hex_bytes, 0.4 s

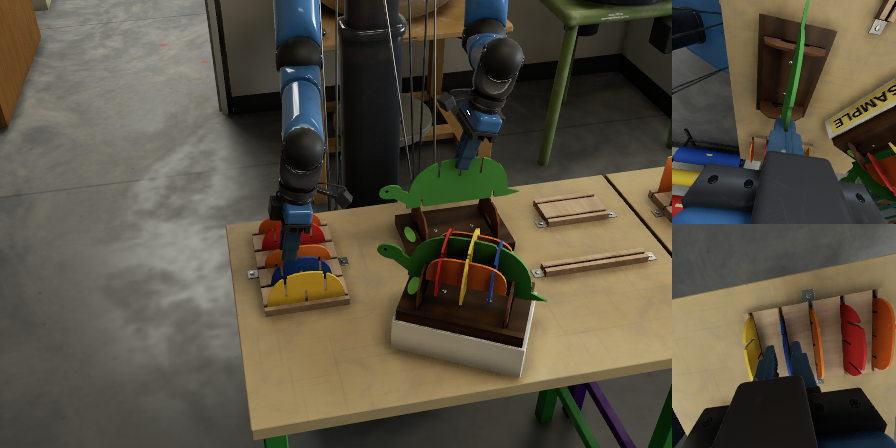R -113 916 1104, -18 98 -3, -19 0 98, 22. L 232 825 1257, -25 97 -5, 19 0 -98, 3. Base. Camera 1017, -1 61 79, 100 2 0

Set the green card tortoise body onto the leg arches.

7FF7FE809800800800C418277F78A9800800800FFF800800800
